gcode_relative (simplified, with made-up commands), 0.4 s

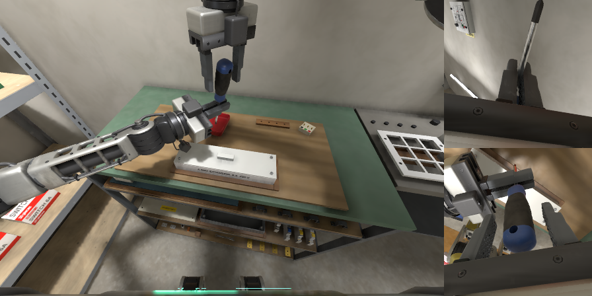R 451 -3 276, -1 0 -100, 58 -81 0, 61. L 481 -5 191, 58 -81 0, 79 57 24, 5. Base. Head 0 50. Camera 117 0 450, 64 0 -77, 0 -100 0

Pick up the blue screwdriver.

T1 G91 G1 X15.7 Y11.1 Z-3.7 A0.0 B-0.3 C-16.4 S60.6
T2 G91 G1 X0.1 Y0.2 Z0.7 A-7.1 B9.6 C-0.5 S0.0
